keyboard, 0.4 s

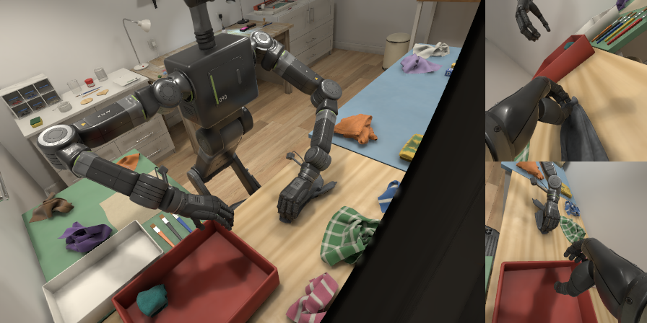R -189 626 493, 5 100 0, 98 -5 19, 59, tips 15 10 124, 21 84 125, 4 84 125, -13 85 122, -27 87 110. L 18 798 638, -27 93 -26, 68 37 63, 0, tips 16 -43 122, 21 -58 124, 4 -56 125, -13 -54 122, -28 -56 109. Base. Camera 1619, -11 64 76, 99 17 0

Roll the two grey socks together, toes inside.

R> x1 L> a3 r5 s2 i2 l2 z25 thumb -2 19 5 index 1 -12 3 middle 0 -10 2 ring 0 -11 0 little 0 -12 0
